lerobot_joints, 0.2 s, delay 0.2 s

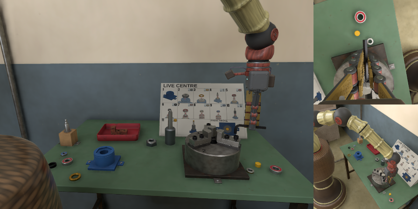R joints 46 49 14 63 -1 52 50, 559 -548 929, 1 -3 -100, -100 9 -1, 6. Torso joints 274. Base. Camera -81 -373 1168, 93 22 -28, 23 -97 -1
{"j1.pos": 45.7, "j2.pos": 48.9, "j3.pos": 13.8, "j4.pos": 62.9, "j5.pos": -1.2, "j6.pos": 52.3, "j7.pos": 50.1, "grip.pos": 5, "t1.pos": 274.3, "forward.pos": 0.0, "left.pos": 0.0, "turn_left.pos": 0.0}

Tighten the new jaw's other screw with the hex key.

{"j1.pos": 46.3, "j2.pos": 48.4, "j3.pos": 14.4, "j4.pos": 63.8, "j5.pos": -1.2, "j6.pos": 51.4, "j7.pos": 48.1, "grip.pos": 0, "t1.pos": 274.3, "forward.pos": 0.0, "left.pos": 0.0, "turn_left.pos": 0.0}
